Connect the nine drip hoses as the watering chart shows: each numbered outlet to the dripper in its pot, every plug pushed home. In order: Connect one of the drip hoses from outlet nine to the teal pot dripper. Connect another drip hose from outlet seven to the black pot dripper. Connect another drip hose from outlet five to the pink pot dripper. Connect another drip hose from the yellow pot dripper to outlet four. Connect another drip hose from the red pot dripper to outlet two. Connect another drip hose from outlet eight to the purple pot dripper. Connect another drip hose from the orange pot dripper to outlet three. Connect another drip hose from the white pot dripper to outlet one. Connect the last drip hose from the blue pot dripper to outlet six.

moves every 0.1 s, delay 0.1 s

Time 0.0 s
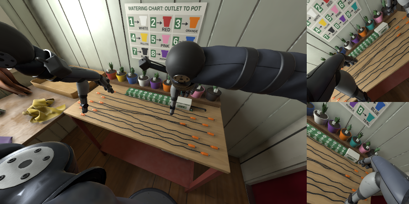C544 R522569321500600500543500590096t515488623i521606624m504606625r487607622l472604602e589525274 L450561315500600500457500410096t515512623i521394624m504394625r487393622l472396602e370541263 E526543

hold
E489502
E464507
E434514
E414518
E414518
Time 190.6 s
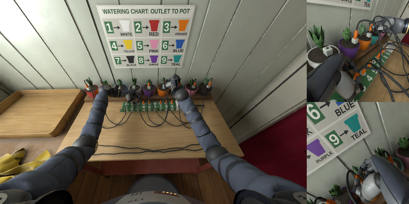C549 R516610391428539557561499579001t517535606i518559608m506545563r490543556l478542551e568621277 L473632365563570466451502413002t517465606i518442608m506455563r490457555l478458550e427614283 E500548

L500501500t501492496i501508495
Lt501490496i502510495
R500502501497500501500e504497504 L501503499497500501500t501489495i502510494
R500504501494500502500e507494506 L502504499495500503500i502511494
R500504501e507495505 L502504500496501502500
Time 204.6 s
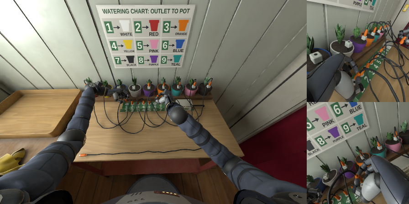C549 R503608354429548552558498581002t517534606i518557608m506545562r490543556l478542551e580623267 L453630364565563458446499416002t517466606i520443608m506455563r490457556l478458551e415606287 E500548

R495499502t501504498 L500503500t502495498i500505497
R499499500501500501500
L500500500500500500500
hold
hold
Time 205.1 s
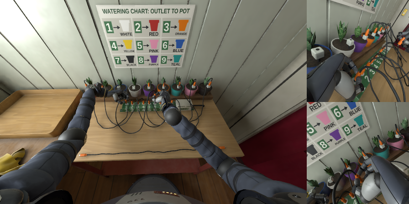C549 R500607356429542556561498579002t518534606i518557608m506545562r490543556l478542551e576625266 L452632364568559456446499416002t518466607i518443608m506455563r490457556l478458551e416606288 E500548

hold
hold
hold
hold
L500502500502501498500
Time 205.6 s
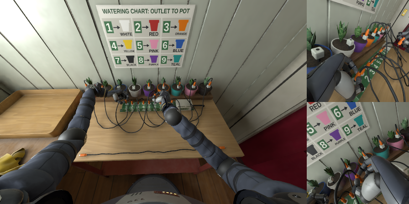C549 R500607356429542556561498579002t518534606i518557608m506545562r490543556l478542551e576625266 L452632364568559456446499416002t518466607i518443608m506455563r490457556l478458551e416606288 E500548

L501505500504500497500
L501505500
L500504500501500499500
L500503500
L500503500
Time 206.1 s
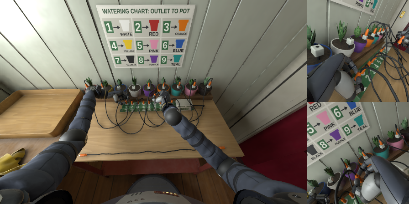C549 R500607356429542556561498579002t518534606i518557608m506545562r490543556l478542551e577625266 L453634364569559458446504416002t519466606i518442608m506455563r490457556l478458551e416606287 E500548

L499503500501500499500
L499503500502500498500t499493497i501506497
L499503500t499492496i501507497
L500502500501500500500t499491495i501508496
Lt500490495i502509495
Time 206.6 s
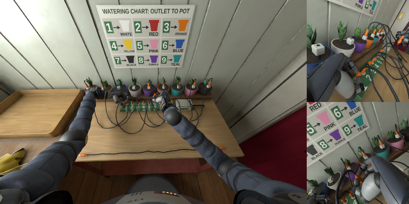C549 R500607356429542556561498579002t518534606i518557608m506545562r490543556l478542551e576625266 L452634364571558460446507416002t519466606i518443608m506455563r490457556l478458551e417607287 E500548

L500502500t500489495i502510495
Lt500488494i502510494
Lt500486493i502512493
L500503500501500499500t501480488i504518488
L499504501502500499500t501479487
